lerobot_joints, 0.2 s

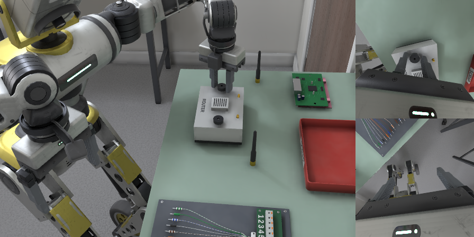R joints 132 60 -97 124 -56 102 -113, 301 -221 213, 0 0 -100, 0 -100 0, 110. L joints 88 81 -77 133 -82 98 -39, 305 300 78, 0 0 -100, 100 -2 0, 35. Torso joints 286. Base. Camera 733 -459 725, -46 60 -66, 82 56 -7
{"right_j1.pos": 132.0, "right_j2.pos": 60.1, "right_j3.pos": -97.0, "right_j4.pos": 124.1, "right_j5.pos": -55.8, "right_j6.pos": 102.4, "right_j7.pos": -113.5, "right_grip.pos": 100, "left_j1.pos": 88.2, "left_j2.pos": 81.1, "left_j3.pos": -77.0, "left_j4.pos": 133.0, "left_j5.pos": -82.5, "left_j6.pos": 98.4, "left_j7.pos": -38.7, "left_grip.pos": 32, "t1.pos": 285.7, "forward.pos": 0.0, "left.pos": 0.0, "turn_left.pos": 0.0}

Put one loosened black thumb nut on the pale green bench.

{"right_j1.pos": 132.0, "right_j2.pos": 60.1, "right_j3.pos": -97.0, "right_j4.pos": 124.1, "right_j5.pos": -55.8, "right_j6.pos": 102.4, "right_j7.pos": -113.4, "right_grip.pos": 100, "left_j1.pos": 86.8, "left_j2.pos": 81.0, "left_j3.pos": -75.5, "left_j4.pos": 133.0, "left_j5.pos": -82.6, "left_j6.pos": 98.6, "left_j7.pos": -65.1, "left_grip.pos": 32, "t1.pos": 285.7, "forward.pos": 0.0, "left.pos": -0.1, "turn_left.pos": 0.0}
